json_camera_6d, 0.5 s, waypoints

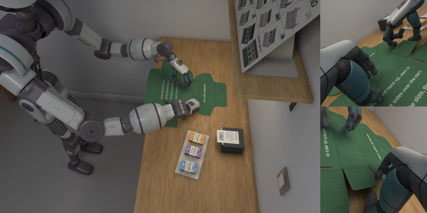R 181 44 1642, 7 52 85, 72 -62 32, 23, tips 26 29 133, 25 89 135, 8 54 93. L 136 -139 1742, 10 80 59, -83 -26 50, 37, tips 21 -29 153, 30 -86 155, 6 -87 154. Base. Camera 2220, 0 -59 -81
{"right": {"position": [0.181, 0.044, 1.642], "rotation": [-0.691, -0.590, 0.417, 0.719, -0.619, 0.317], "gripper": 0.023, "thumb": [0.026, 0.029, 0.133], "index": [0.025, 0.089, 0.135], "middle": [0.008, 0.054, 0.093]}, "left": {"position": [0.136, -0.139, 1.742], "rotation": [-0.555, 0.538, -0.635, -0.826, -0.263, 0.499], "gripper": 0.037, "thumb": [0.021, -0.029, 0.153], "index": [0.030, -0.086, 0.155], "middle": [0.006, -0.087, 0.154]}, "base": [0.000, 0.000, 0.000]}

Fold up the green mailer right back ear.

{"right": {"position": [0.187, 0.019, 1.652], "rotation": [-0.691, -0.589, 0.418, 0.719, -0.617, 0.319], "gripper": 0.025, "thumb": [0.024, 0.027, 0.133], "index": [0.025, 0.089, 0.134], "middle": [0.008, 0.054, 0.094]}, "left": {"position": [0.135, -0.130, 1.753], "rotation": [-0.556, 0.532, -0.639, -0.825, -0.258, 0.503], "gripper": 0.049, "thumb": [0.020, -0.017, 0.154], "index": [0.030, -0.086, 0.155], "middle": [0.006, -0.086, 0.154]}, "base": [0.000, 0.000, 0.000]}
